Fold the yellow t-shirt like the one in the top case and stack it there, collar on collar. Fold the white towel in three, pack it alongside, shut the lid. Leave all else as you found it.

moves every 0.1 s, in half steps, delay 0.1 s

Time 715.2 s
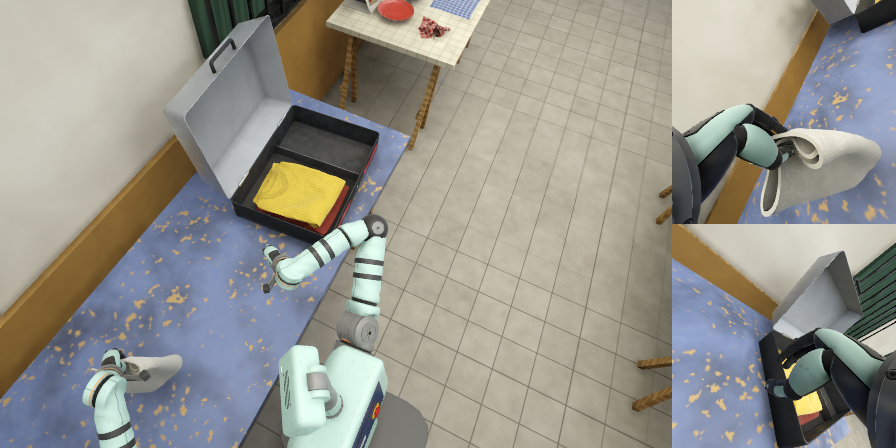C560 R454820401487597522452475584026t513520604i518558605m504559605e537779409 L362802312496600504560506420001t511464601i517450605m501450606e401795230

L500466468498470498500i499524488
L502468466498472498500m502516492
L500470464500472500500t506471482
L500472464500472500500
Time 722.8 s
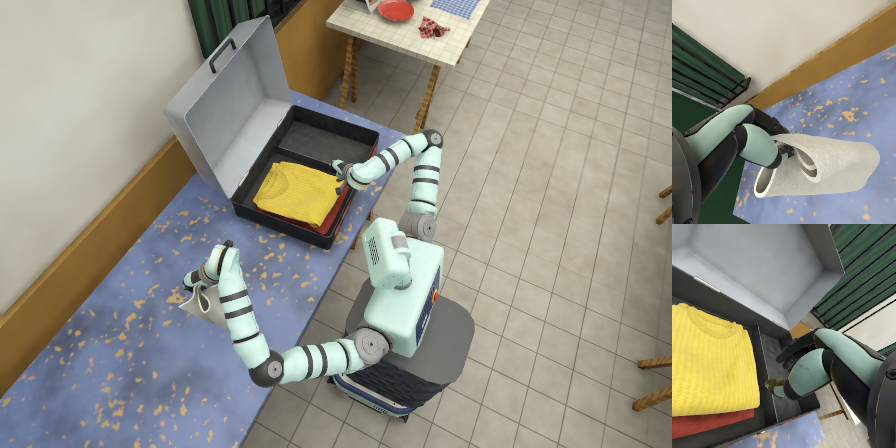C560 R508819490487597522452475584026t513520604i518558605m504559605e590779498 L412786362500600499599500511001t510464602i518452605m507449607e465776305

hold
hold
hold
hold
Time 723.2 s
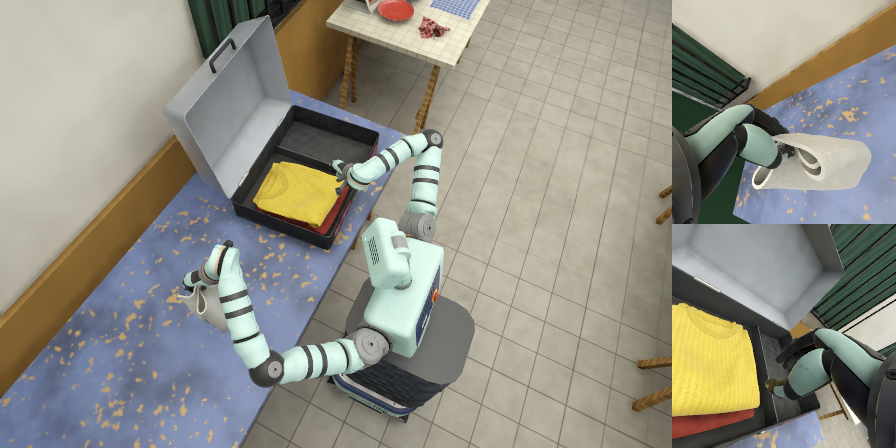C560 R508819490487597522452475584026t513520604i518558605m504559605e590779498 L412786362500600499599500511001t510464602i518452605m507449607e465776305

hold
hold
hold
hold
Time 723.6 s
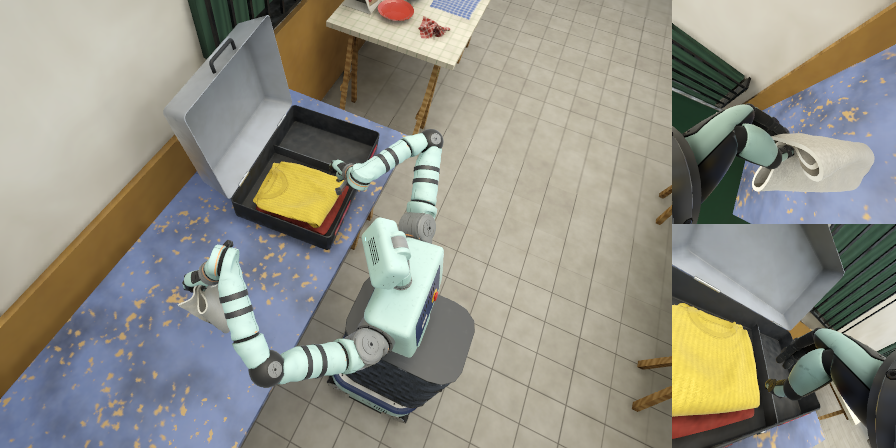C560 R508819490487597522452475584026t513520604i518558605m504559605e590779498 L412786362500600499599500511001t510464602i518452605m507449607e465776305

hold
hold
hold
hold
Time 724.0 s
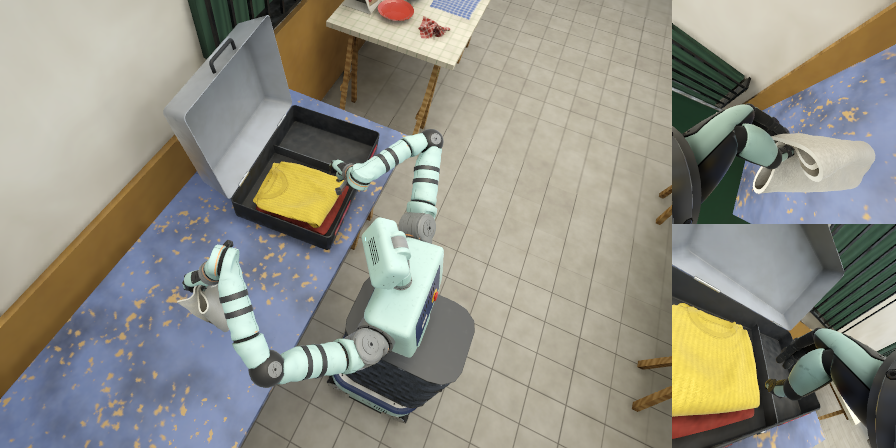C560 R508819490487597522452475584026t513520604i518558605m504559605e590779498 L412786362500600499599500511001t510464602i518452605m507449607e465776305

hold
hold
hold
hold
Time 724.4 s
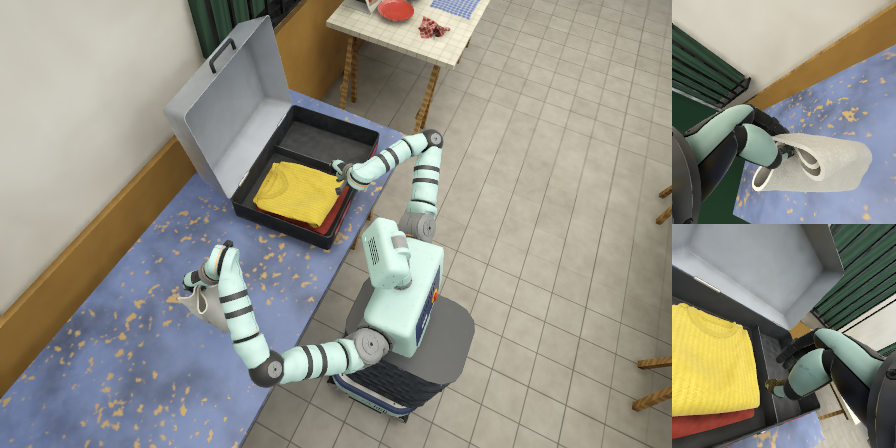C560 R508819490487597522452475584026t513520604i518558605m504559605e590779498 L412786362500600499599500511001t510464602i518452605m507449607e465776305

hold
hold
hold
hold
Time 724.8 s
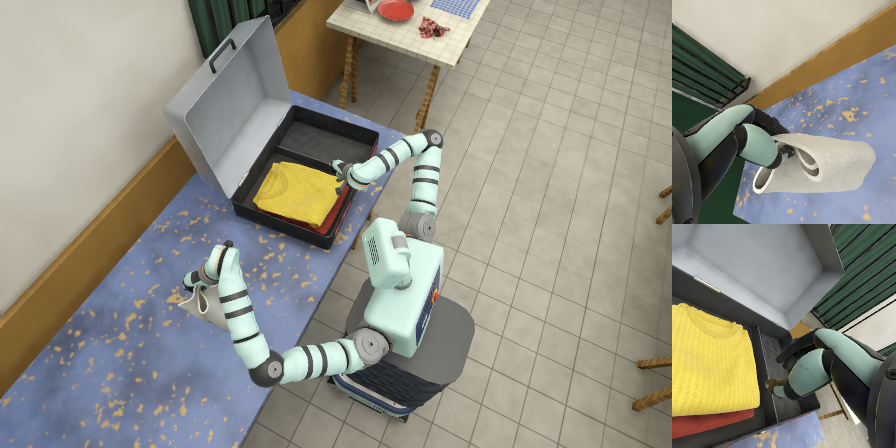C560 R508819490487597522452475584026t513520604i518558605m504559605e590779498 L412786362500600499599500511001t510464602i518452605m507449607e465776305

hold
hold
hold
hold
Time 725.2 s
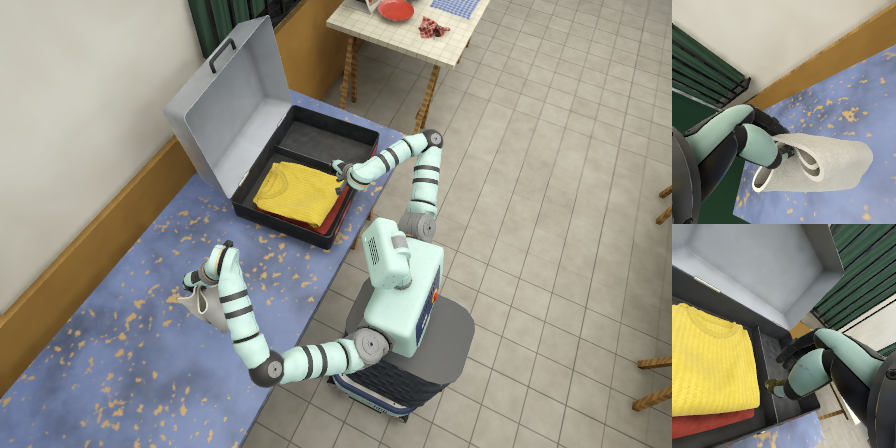C560 R508819490487597522452475584026t513520604i518558605m504559605e590779498 L412786362500600499599500511001t510464602i518452605m507449607e465776305

hold
hold
hold
hold
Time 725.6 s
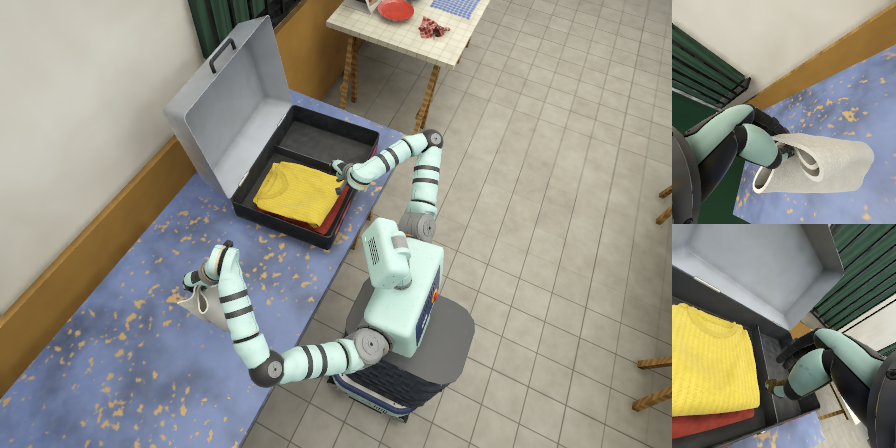C560 R508819490487597522452475584026t513520604i518558605m504559605e590779498 L412786362500600499599500511001t510464602i518452605m507449607e465776305

hold
hold
hold
hold
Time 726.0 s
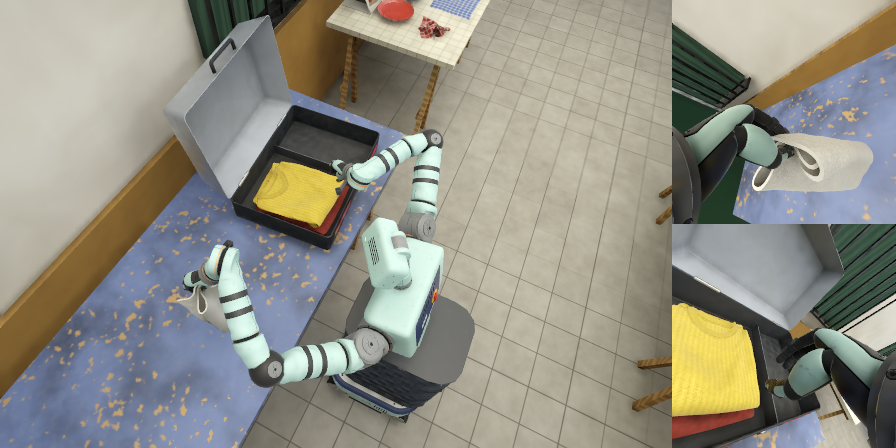C560 R508819490487597522452475584026t513520604i518558605m504559605e590779498 L412786362500600499599500511001t510464602i518452605m507449607e465776305

hold
hold
hold
hold
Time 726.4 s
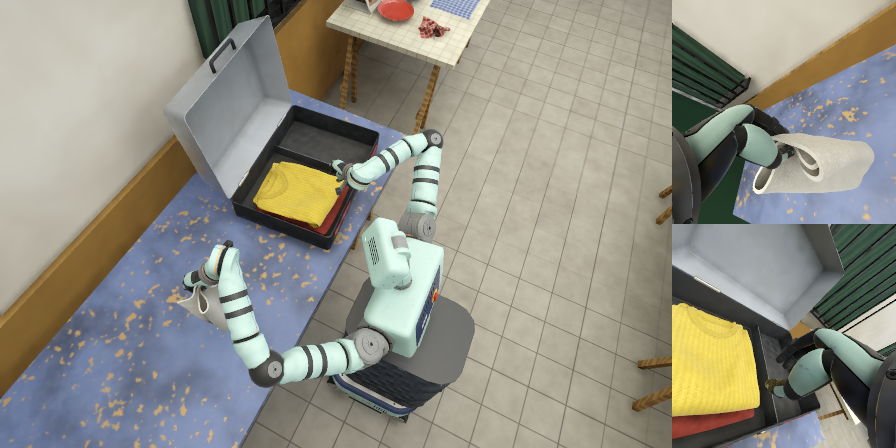C560 R508819490487597522452475584026t513520604i518558605m504559605e590779498 L412786362500600499599500511001t510464602i518452605m507449607e465776305

hold
hold
hold
hold
hold
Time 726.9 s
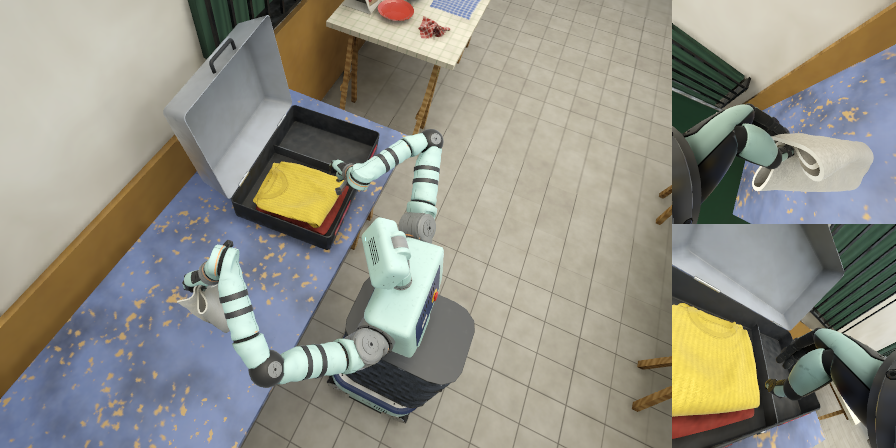C560 R508819490487597522452475584026t513520604i518558605m504559605e590779498 L412786362500600499599500511001t510464602i518452605m507449607e465776305

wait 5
B501496498
B503490495
B506484492
B509477488
